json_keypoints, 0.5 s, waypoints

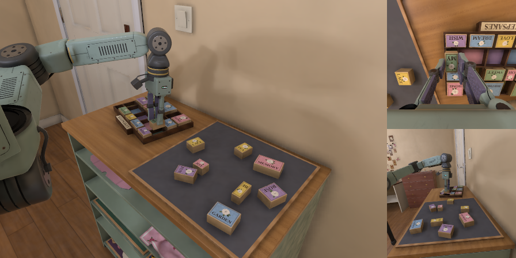R 685 43 75, -10 5 -99, 44 90 0, 27. Base. Camera 107 -429 494, 73 42 -53, 50 -87 0
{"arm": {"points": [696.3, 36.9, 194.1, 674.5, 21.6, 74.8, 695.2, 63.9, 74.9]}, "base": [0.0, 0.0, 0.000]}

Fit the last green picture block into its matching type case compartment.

{"arm": {"points": [695.8, 38.6, 177.8, 676.5, 26.7, 58.5, 692.9, 60.3, 58.4]}, "base": [-0.1, 0.0, 0.000]}
